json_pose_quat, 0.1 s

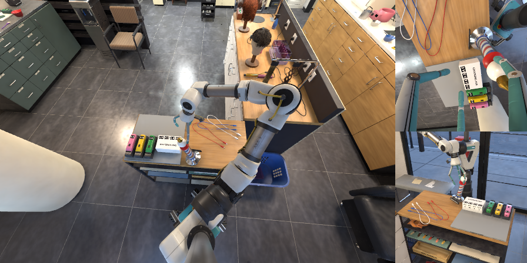R 452 -301 257, 20 8 -98, -2 100 8, 108, tips 0 -39 200, 88 47 198, -37 21 200. Base. Head -42 60. Camera 48 -55 1025, 37 -33 -87, -67 -74 0
{"arm": {"position": [0.452, -0.301, 0.257], "rotation": [0.098, -0.004, 0.994, 0.040], "gripper": 0.108, "thumb": [0.000, -0.039, 0.200], "index": [0.088, 0.047, 0.198], "middle": [-0.037, 0.021, 0.200]}, "base": [0.000, 0.000, 0.000], "head": [-0.734, 1.048]}

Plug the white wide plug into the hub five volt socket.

{"arm": {"position": [0.453, -0.299, 0.257], "rotation": [0.100, -0.001, 0.994, 0.040], "gripper": 0.091, "thumb": [0.000, -0.027, 0.200], "index": [0.083, 0.049, 0.200], "middle": [-0.026, 0.015, 0.200]}, "head": [-0.733, 1.048]}
